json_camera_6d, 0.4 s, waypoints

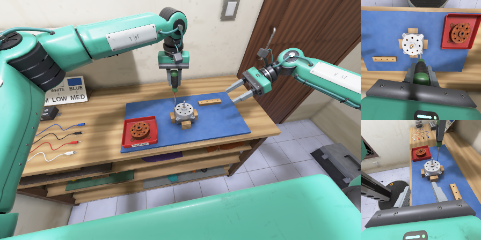R 210 -100 536, -80 48 35, -18 -75 63, 58. L -25 -162 564, 0 64 77, -100 1 -1, 29. Base. Head -10 50. Camera 548, 0 -64 -77
{"right": {"position": [0.210, -0.100, 0.536], "rotation": [-0.570, -0.446, -0.690, -0.178, -0.753, 0.633], "gripper": 0.058}, "left": {"position": [-0.025, -0.162, 0.564], "rotation": [0.012, 0.769, -0.639, -1.000, 0.007, -0.011], "gripper": 0.029}, "base": [0.000, 0.000, 0.000], "head": [-0.175, 0.871]}

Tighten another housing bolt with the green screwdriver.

{"right": {"position": [0.210, -0.101, 0.536], "rotation": [-0.570, -0.446, -0.690, -0.178, -0.753, 0.633], "gripper": 0.058}, "left": {"position": [-0.024, -0.164, 0.561], "rotation": [-0.686, 0.555, -0.471, -0.727, -0.525, 0.443], "gripper": 0.000}, "base": [0.000, 0.000, 0.000], "head": [-0.174, 0.871]}
